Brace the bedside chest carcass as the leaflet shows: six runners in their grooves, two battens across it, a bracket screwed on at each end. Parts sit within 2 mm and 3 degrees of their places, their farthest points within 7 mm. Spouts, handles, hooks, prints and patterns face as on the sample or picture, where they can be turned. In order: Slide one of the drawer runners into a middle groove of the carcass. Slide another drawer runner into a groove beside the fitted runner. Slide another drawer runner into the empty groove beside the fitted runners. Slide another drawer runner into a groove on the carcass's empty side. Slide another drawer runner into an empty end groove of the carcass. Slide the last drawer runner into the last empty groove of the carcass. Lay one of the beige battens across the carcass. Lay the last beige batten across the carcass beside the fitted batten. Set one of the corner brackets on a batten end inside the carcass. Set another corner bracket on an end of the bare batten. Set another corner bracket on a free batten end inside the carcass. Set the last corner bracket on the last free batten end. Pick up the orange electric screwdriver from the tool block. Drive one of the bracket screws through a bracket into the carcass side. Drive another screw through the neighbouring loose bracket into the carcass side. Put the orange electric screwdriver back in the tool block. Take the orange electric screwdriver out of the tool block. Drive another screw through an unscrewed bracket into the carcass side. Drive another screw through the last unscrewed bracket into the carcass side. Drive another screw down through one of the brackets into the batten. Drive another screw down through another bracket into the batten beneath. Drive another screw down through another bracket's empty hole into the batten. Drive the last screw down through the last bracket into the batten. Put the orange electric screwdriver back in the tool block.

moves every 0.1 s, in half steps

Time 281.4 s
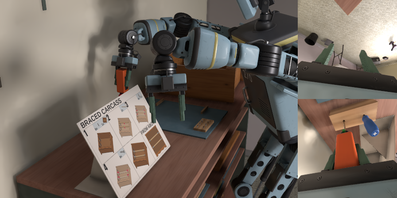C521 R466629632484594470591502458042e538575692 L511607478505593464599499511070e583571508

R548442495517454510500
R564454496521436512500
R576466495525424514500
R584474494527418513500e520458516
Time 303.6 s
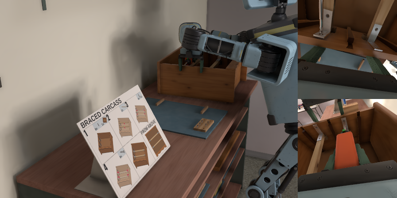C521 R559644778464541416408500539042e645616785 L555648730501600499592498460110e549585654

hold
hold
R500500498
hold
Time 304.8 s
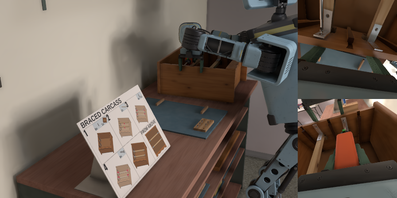C521 R559644778464542417408500540042e646616785 L555648730501600499592498460110e549585654

hold
hold
hold
R495498490
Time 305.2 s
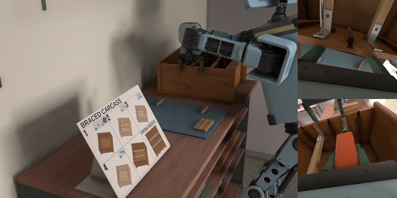C521 R559644778464542417408500540042e646616785 L555648730501600499592498460110e549585654

R497498494
R498498498
R500498502
hold
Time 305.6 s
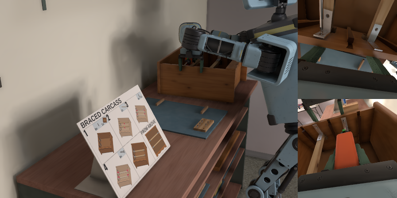C521 R559644778464541416408500539042e645616785 L555648730501600499592498460110e549585654

hold
hold
hold
R500498500
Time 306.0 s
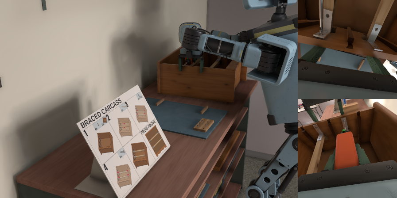C521 R559644778464541416408500539042e645616785 L555648730501600499592498460110e549585654

hold
R500498498
R499498494
R499498492
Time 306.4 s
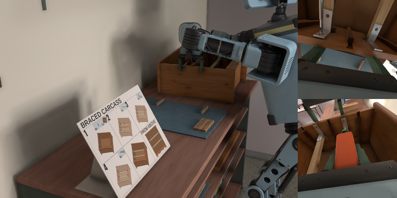C521 R559644778464541416408500540042e646616785 L555648730501600499592498460110e549585654

R497498492
R497500492
hold
hold
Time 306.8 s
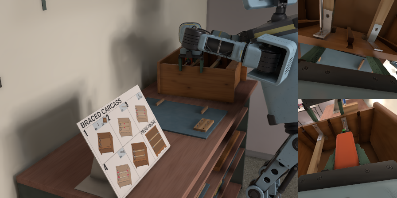C521 R559644778464541417408499540042e646616785 L555648730501600499592498460110e549585654

hold
hold
hold
hold
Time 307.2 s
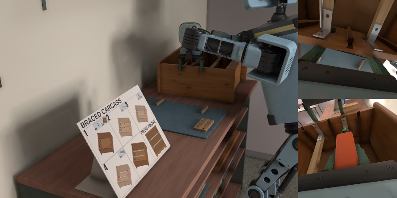C521 R559644778464541417408499540042e646616785 L555648730501600499592498460110e549585654

hold
hold
R497498490
hold
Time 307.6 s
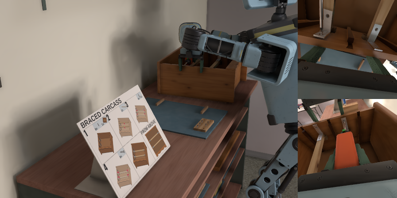C521 R559644778464541417408499540042e646616785 L555648730501600499592498460110e549585654

R495500488
hold
hold
hold
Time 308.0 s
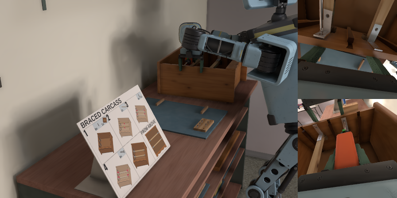C521 R559644778464541417408499540042e646617785 L555648730501600499592498460110e549585654

hold
hold
hold
hold
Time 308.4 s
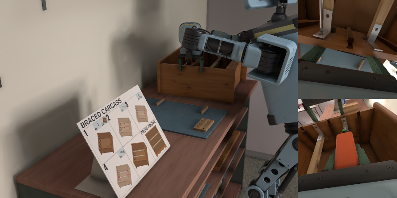C521 R559644778464541417408499540042e646617785 L555648730501600499592498460110e549585654

hold
hold
R495500484 L505500508
R494500480 L505500510
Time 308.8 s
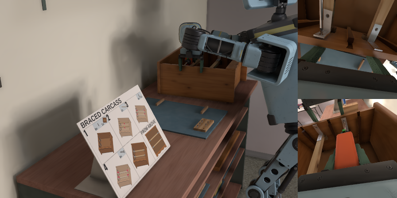C521 R559644778463541417408499540042e646617785 L555648730501600499592498460110e549585654

R492500477 L507500513
R489500473 L507500515502500500500
R487500471
R487502471
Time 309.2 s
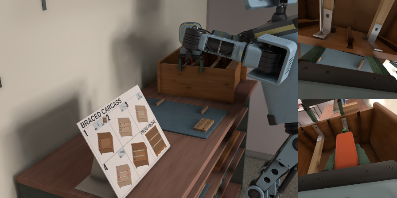C521 R560644777463542417409499541042e648617786 L555648730501600498592498460110e549585654

R487502471
R487502471
R487500471
R487500469
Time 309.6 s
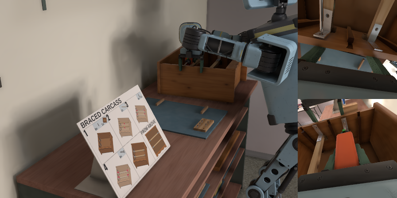C521 R559644777463542417409499541042e648617786 L555648730501600498592498460110e549585654

hold
R487502469
hold
R485502469
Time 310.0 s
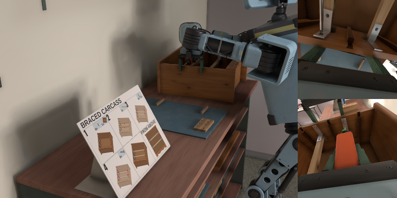C521 R559644777462542417409499541042e648617786 L555648730501600498592498460110e549585654

hold
R487500469
R487500469
R487502469
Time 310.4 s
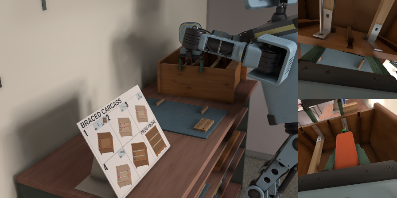C521 R559644776463542417409499541042e648617786 L555648730501600498592498460110e549585654

R485502467
hold
hold
R487502467
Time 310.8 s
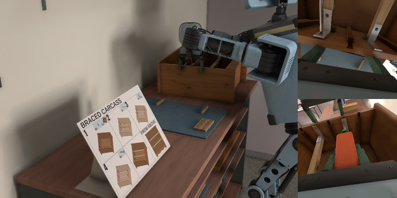C521 R559644776463542417409499541042e648617786 L555648730501600498592498460110e549585654

R487502467
R485502467
hold
hold
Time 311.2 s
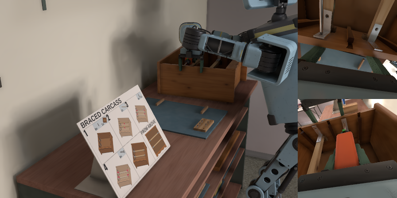C521 R559644776463542417409499541042e648617786 L555648730501600498592498460110e549585654

hold
hold
hold
hold
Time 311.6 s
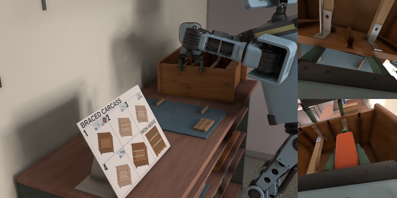C521 R559644775462542417409497540042e648617786 L555648730501600498592498460110e549585654

hold
R493500485 L507500511
R498498498 L505500508
R498498500 L505500506
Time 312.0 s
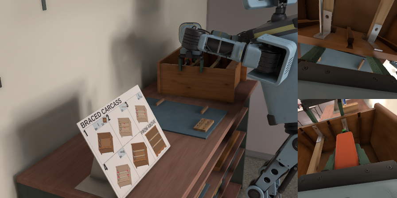C521 R558644776464542417408499539042e647617785 L555648730501600499592498460110e549585654

R500498500 L502498504
R502498502 L502496502
R505496506 L500488500
R507488515 L500470496
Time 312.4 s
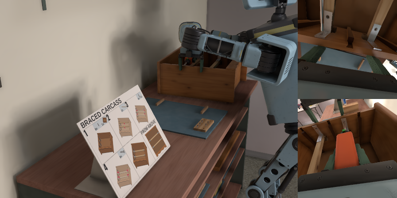C521 R559643777464542416408500539042e646617785 L555646730501600500592499460110e549584654

R512474519502500500500 L499454494
R517456510514498499500 L497442492
R522438498524498498500 L497438494
R526420479534498497500e554440539 L500450496
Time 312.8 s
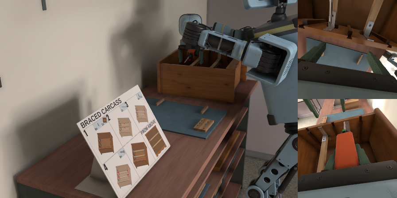C521 R563633778465553422408496538042e651611789 L555633729501600500592499460110e549578652

R527412467544496494500 L502468498
R530404457552494493500 L502482500
R531400449554492493500
R531396449555492491500
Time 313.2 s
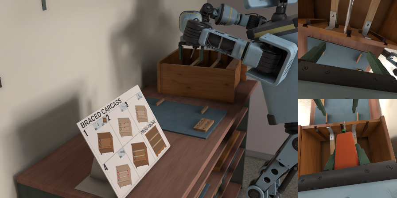C521 R569611768472581449406486531042e659593794 L555630728501600500592499460110e550576652

R533396449557490487500
R539408440557488485500
R542426432557488485500
R549452421555488483500e478414454
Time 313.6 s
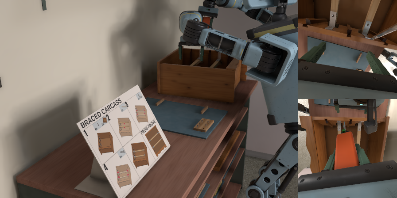C521 R578593755484598488402486517042e655571787 L555630728501600500592499460110e550576652

R554472409552488481500e479414444
R555486404550488479500e479406430 L500498500
R556498408548490479500e480408418
R545492425539492484500e483428425
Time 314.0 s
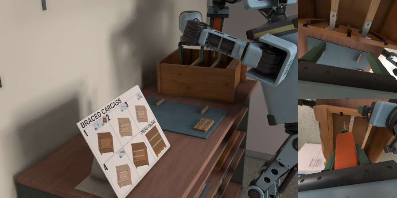C521 R590591735498597525400496506042e651551772 L555630728501600500592499460110e550576652

R533498447525494488500e481460446
R517498470513496491500
R507498489
R502500498
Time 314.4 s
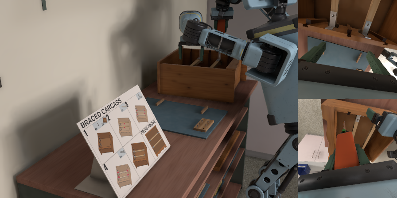C521 R594591730502594534400501503042e648546764 L555630728501600500592499460110e550576652

R500498500500500500500 L500500500
R500498498
R500498498
hold
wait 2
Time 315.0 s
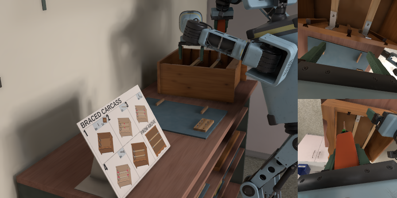C521 R594591729502594534400501503042e648546764 L555630728501600500592499460110e550576652

B499504503
B498508508
B498513513
B497518516
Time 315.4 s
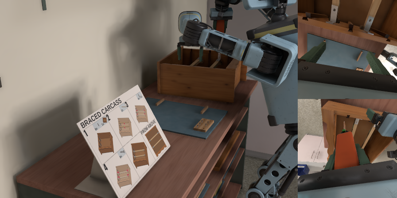C521 R591591725501594534400501501042e644546761 L552630723501600500592499462110e549576646

B496522520
B495525524
B494528527
B493531529
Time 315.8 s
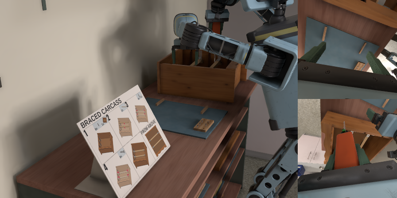C521 R582591709499594534400501494042e633546749 L543630705501600500595499469110e546576628

B493534531
B492535533
B492536534
B492536534
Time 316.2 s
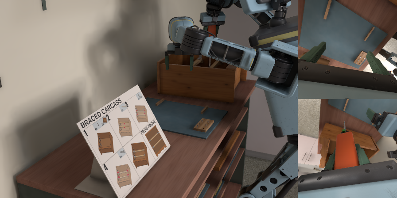C521 R572591686496594534401501484042e618546730 L534630677501600500598499478110e544576601

B492536534
B492535533
B493534532
B494532530
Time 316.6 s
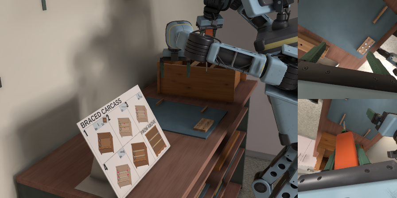C521 R564591661492594533403501474042e605546710 L527630649501600500599499488110e545576574

B494529528
B494526525
B495523521
B496519517
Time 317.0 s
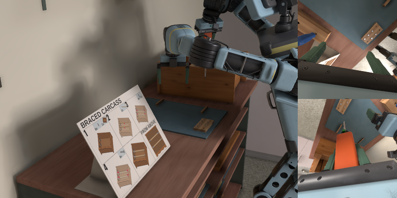C521 R560591642490594533406501466042e597546694 L524630627501600500600499496110e547576554

B497514513
B499510510
B500505505
hold
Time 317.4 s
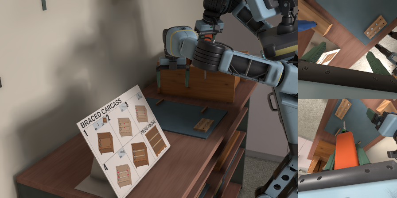C521 R558591634489594532407501464042e594546688 L523630618501600501600499499110e548576546

hold
hold
hold
hold
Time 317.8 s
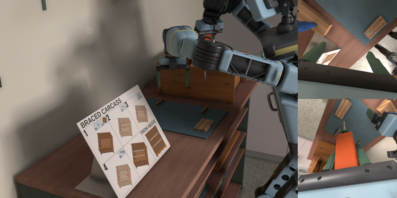C521 R558591635489594532407501464042e594546688 L523630619501600500600499499110e548576546

hold
hold
hold
R498512498500502500500 L497490490
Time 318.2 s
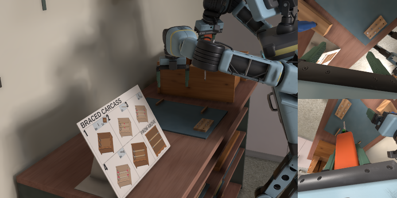C521 R558591635489594532407501464042e594546688 L523630618501600500600499499110e548576546

R495532494500506500500 L494476476
R491558489500512500500 L490456455
R488582483500516500500 L486440439
R484606481500518502500 L483430429
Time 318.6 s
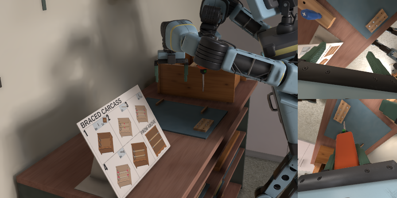C521 R556606632492594533404501473042e590551686 L520619607501600500600499499110e549573538

R484618479500520502500e462544476 L483428427
R484614483500520500500e465542473 L486442441
R487602485500516500500 L490460461
R493580491500510502500 L494480480
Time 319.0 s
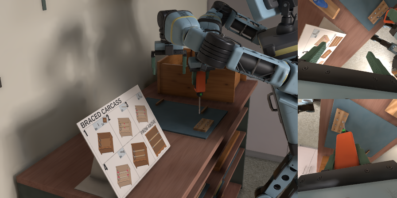C521 R552631628495594535401500486042e581561680 L517608596501600501600499499110e552568529

R495554494500506502500 L497492492
R498530498
R500512498 L500500500
hold
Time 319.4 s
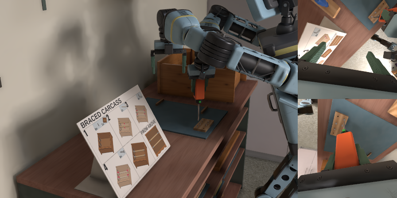C521 R552637628495594535401499488042e579565679 L517607596501600500600499499110e552567529

hold
hold
R500502500
R500506500
R498514502
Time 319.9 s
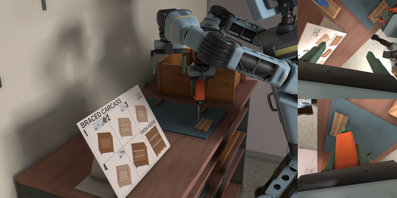C521 R552638628495594535401499488042e579566679 L517607596501600500600499499110e552567529

R498518502
R498518502
R498514502
hold
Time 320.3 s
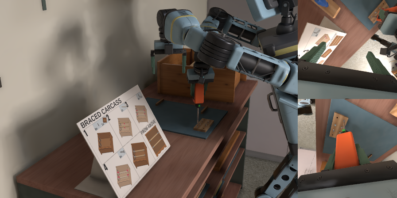C521 R551642629495594535401500488042e578568679 L517607596501600500600499499110e552568529

R502500500
hold
R500498500
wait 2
R500500500
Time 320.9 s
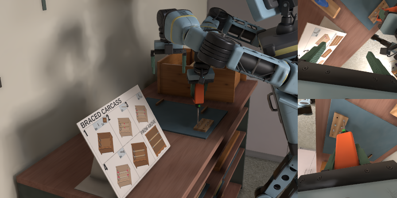C521 R551642629495594535401499488042e578568679 L517607596501600500600499499110e552567529

R500502500
R500502502
hold
R500500500
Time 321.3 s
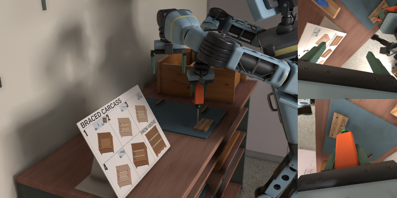C521 R551643629495594535401499488042e578568679 L517607596501600500600499499110e552568529

R500500500
R500500500
hold
R500500500
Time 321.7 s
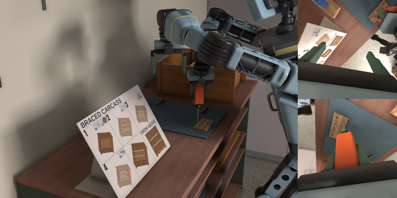C521 R551643629495594535401499488042e578568679 L517607596501600500600499499110e552567529

hold
hold
R500502500
hold
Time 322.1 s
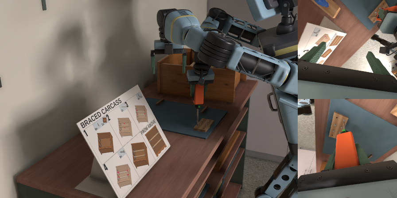C521 R551643629495594535401499488042e578568679 L517607596501600500600499499110e552567529

R502504500
hold
hold
hold
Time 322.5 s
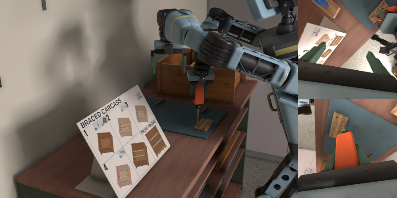C521 R551644629495593535401499488042e578568679 L517608596501600500600499499110e552568529

hold
hold
hold
hold
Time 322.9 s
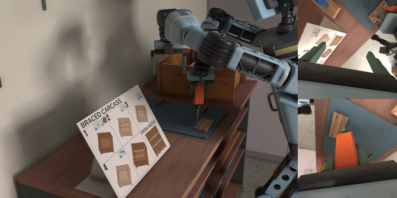C521 R551644629495593535401499488042e577568679 L517607596501600500600499499110e552568529

hold
hold
R500500498
R500494498
